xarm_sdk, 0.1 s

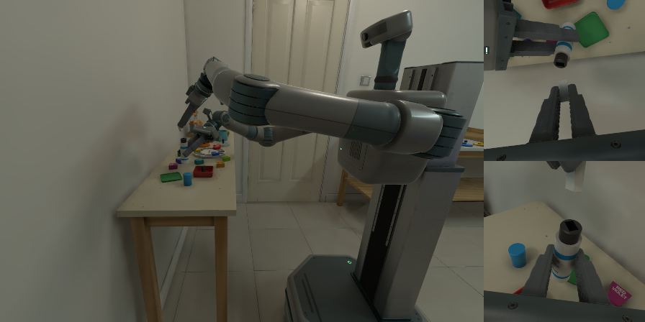R 774 -153 106, 59 63 -51, 73 -68 0, 31. L 765 -136 238, 58 -30 -76, 16 96 -25, 14. Base. Camera 522 755 377, 0 -95 -32, -100 0 2
right.set_servo_cartesian([774.2, -153.2, 106.4, -179.7, -59.3, 46.6])
right.set_gripper_position(204)
left.set_servo_cartesian([765.2, -135.7, 238.0, -161.8, 36.8, -178.4])
left.set_gripper_position(92)
base.move(0.0, 0.0, 0.0)

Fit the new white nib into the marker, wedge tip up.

right.set_servo_cartesian([774.2, -153.2, 106.6, -179.7, -59.3, 46.7])
right.set_gripper_position(0)
left.set_servo_cartesian([759.1, -148.0, 229.9, -168.0, 42.1, -188.3])
left.set_gripper_position(0)
base.move(-0.1, 0.0, 0.0)
